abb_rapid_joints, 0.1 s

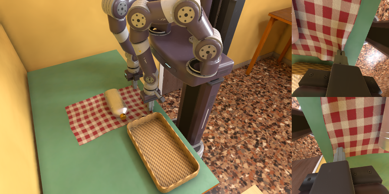R joints -18 42 46 115 0 -23 -73, 244 -132 21, 0 0 -100, 100 1 0, 0. L joints -35 37 52 107 -1 -16 -54, 237 64 20, 0 0 -100, -100 0 0, 2. Torso joints 796. Base. Camera 563 692 799, -31 -64 -70, -90 43 0
T_ROB_R: MoveAbsJ [-17.6,42.5,45.6,115.4,0.2,-23.4,-73.2], vmax, fine, tool0;
T_ROB_R: g_MoveTo 0.0;
T_ROB_L: MoveAbsJ [-35.1,37.2,51.6,107.3,-0.5,-16.4,-54.1], vmax, fine, tool0;
T_ROB_L: g_MoveTo 2.1;
Set_torso [795.7];
Set_base [0.0,0.0,0.0];

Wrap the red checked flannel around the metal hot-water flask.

T_ROB_R: MoveAbsJ [-17.5,40.0,44.9,117.5,0.3,-22.2,-73.4], vmax, fine, tool0;
T_ROB_L: MoveAbsJ [-35.1,34.7,51.0,109.4,-0.5,-15.3,-54.2], vmax, fine, tool0;
T_ROB_L: g_MoveTo 1.6;
Set_base [0.2,0.2,0.0];
